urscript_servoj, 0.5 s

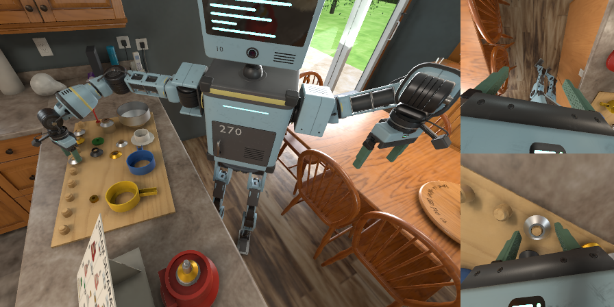R joints 83 96 -95 68 -80 72 -14, 243 -760 50, 1 0 -100, -27 -96 0, 68. L joints 16 116 23 115 128 -104 63, 271 403 388, 0 0 -100, 49 -87 0, 110. Torso joints 514. Base. Camera 786 75 797, -71 -12 -69, -23 97 6
servoj([1.4547, 1.6776, -1.6524, 1.1783, -1.4044, 1.2568, -0.2527]) # right
rq_move(96) # right
servoj([0.2863, 2.0243, 0.3956, 2.0151, 2.2258, -1.8131, 1.0941]) # left
rq_move(0) # left
set_torso([0.514])
set_base([0.000, 0.000, 0.0000])

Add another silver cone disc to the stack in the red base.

servoj([1.4294, 1.6638, -1.6813, 1.1638, -1.3758, 1.2089, -0.2631]) # right
set_base([0.000, 0.000, -0.0001])
